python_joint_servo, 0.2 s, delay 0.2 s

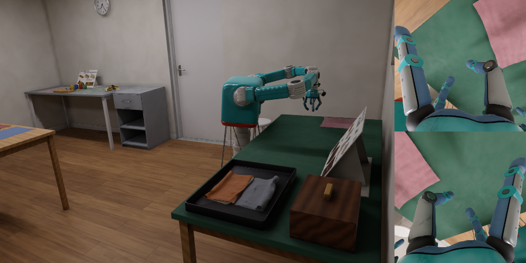R joints 96 39 -67 92 -83 97 74, 476 -84 142, 0 0 -100, -100 2 0, 37, tips 0 -25 123, 95 0 110, 0 25 123, -96 0 109. L joints 95 48 -69 95 -80 95 68, 479 141 143, -1 -1 -100, 100 -1 -1, 36, tips 0 25 123, 95 0 110, 0 -25 124, -96 0 108. Torso joints 321. Base. Camera 280 -2124 635, -27 92 -29, 96 26 -8
right.servo_j([1.673, 0.684, -1.171, 1.603, -1.451, 1.689, 1.298])
right.gripper.move(0.037)
right.move_thumb(0.000, -0.025, 0.123)
right.move_index(0.095, 0.000, 0.110)
right.move_middle(0.000, 0.025, 0.123)
right.move_ring(-0.096, 0.000, 0.109)
left.servo_j([1.662, 0.834, -1.206, 1.664, -1.399, 1.662, 1.182])
left.gripper.move(0.036)
left.move_thumb(0.000, 0.025, 0.123)
left.move_index(0.095, 0.000, 0.110)
left.move_middle(0.000, -0.025, 0.124)
left.move_ring(-0.096, 0.000, 0.108)
torso.move(0.321)
base.move(0.000, 0.000, 0.000)

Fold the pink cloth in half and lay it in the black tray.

right.servo_j([1.684, 0.532, -1.217, 1.375, -1.504, 1.651, 1.292])
right.move_thumb(0.000, -0.026, 0.123)
right.move_index(0.097, 0.000, 0.108)
right.move_middle(0.000, 0.026, 0.123)
left.servo_j([1.628, 0.802, -1.227, 1.436, -1.458, 1.644, 0.896])
left.move_index(0.097, 0.000, 0.108)
left.move_ring(-0.097, 0.000, 0.109)
base.move(-0.003, 0.000, -0.003)
